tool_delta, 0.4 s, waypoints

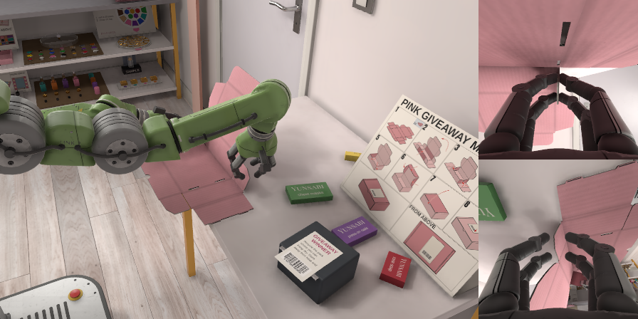R 33 619 836, -15 93 33, -96 -6 -27, 23, tips 19 -20 146, 18 19 146, -18 19 146, -18 -19 146. L -137 646 1055, 76 47 44, -49 -2 87, 0, tips 18 6 145, 18 -6 146, -18 -6 146, -18 6 146. Base. Camera 1434, 1 58 82, 100 -2 0

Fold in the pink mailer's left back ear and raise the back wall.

R494487503498502493501t500501500i500501500m500501500r500499500 L501500501500500500500t500476485i500534476m500534476r500466477 B500500500
